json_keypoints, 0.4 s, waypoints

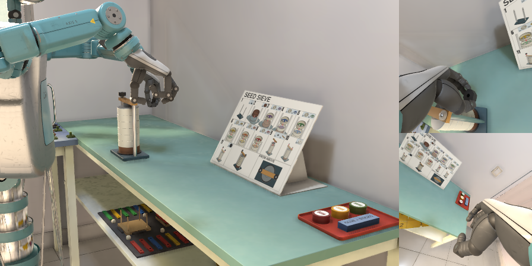R 410 -400 1099, 0 1 -100, 100 1 0, 21, tips 16 21 106, 17 72 107, 6 44 74. L 506 307 1001, 1 0 -100, -61 -79 -1, 25, tips 15 -27 124, 24 -68 125, 6 -67 125. Base. Camera 251 -1492 1273, 24 95 -21, 97 -24 0
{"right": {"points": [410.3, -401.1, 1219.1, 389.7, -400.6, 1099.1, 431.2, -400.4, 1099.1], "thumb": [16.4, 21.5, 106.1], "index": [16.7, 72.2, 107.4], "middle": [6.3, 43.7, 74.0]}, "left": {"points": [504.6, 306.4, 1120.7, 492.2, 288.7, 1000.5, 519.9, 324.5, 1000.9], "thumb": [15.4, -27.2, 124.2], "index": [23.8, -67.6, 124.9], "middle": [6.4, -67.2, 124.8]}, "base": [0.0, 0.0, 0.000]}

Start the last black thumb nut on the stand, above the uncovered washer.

{"right": {"points": [410.2, -401.0, 1219.3, 389.3, -400.6, 1099.3, 431.2, -400.3, 1099.4], "thumb": [16.0, 20.9, 106.9], "index": [16.0, 72.3, 107.3], "middle": [6.3, 43.7, 74.1]}, "left": {"points": [451.9, 350.9, 1164.3, 444.7, 338.5, 1044.2, 460.0, 364.6, 1044.4], "thumb": [16.0, -38.0, 121.1], "index": [22.8, -60.9, 123.3], "middle": [6.3, -62.8, 122.9]}, "base": [0.0, 0.1, 0.000]}
